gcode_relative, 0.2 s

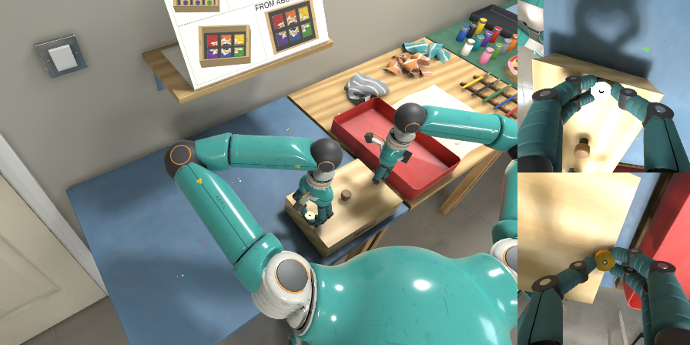R 452 -106 81, 3 -1 -100, 76 -65 3, 15, tips 0 -17 145, 12 17 146, -12 14 146. L 333 123 85, -1 0 -100, 75 66 0, 16, tips 0 16 145, 12 -16 146, -12 -18 146. Base. Camera -139 320 862, 62 -8 -78, -8 -100 3

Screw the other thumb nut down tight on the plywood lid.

T1 G91 G1 X-0.2 Y0.2 Z-3.6 A0.0 B0.0 C0.0 S0.5
T2 G91 G1 X0.0 Y0.0 Z0.0 A0.0 B0.0 C0.0 S1.3
T2 M100 (thumb) 0.0 -2.7 -1.7
T2 M100 (index) 0.0 2.9 -1.8
T2 M100 (middle) 0.0 2.8 -0.9
